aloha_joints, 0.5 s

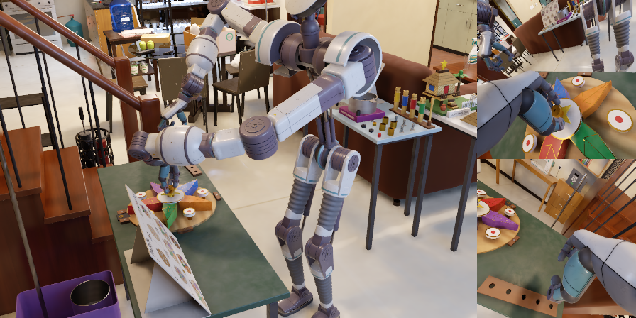R joints 46 110 -75 133 24 -36 88, 380 -541 964, 0 1 -100, 95 -31 0, 23, tips 24 28 133, 25 89 135, 8 55 93. L joints 81 -1 -86 57 106 -87 -96, 609 -223 902, 0 3 -100, 88 47 1, 33, tips 22 -32 153, 30 -85 154, 5 -85 154. Torso joints 548. Camera 1435 1262 1819, -56 -70 -43, -77 64 -3
[1.410, -0.024, -1.493, 1.002, 1.848, -1.519, -1.673, 0.27, 0.022, -0.032, 0.153, 0.030, -0.085, 0.154, 0.005, -0.085, 0.154, 0.802, 1.914, -1.304, 2.324, 0.414, -0.632, 1.541, 0.20, 0.024, 0.028, 0.133, 0.025, 0.089, 0.135, 0.008, 0.055, 0.093, 0.548]

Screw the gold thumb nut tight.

[1.381, 0.225, -1.518, 1.425, 1.589, -0.955, -0.689, 0.27, 0.022, -0.032, 0.153, 0.030, -0.085, 0.154, 0.005, -0.086, 0.154, 0.802, 1.915, -1.302, 2.325, 0.415, -0.632, 1.540, 0.19, 0.024, 0.028, 0.133, 0.024, 0.089, 0.135, 0.008, 0.055, 0.092, 0.547]
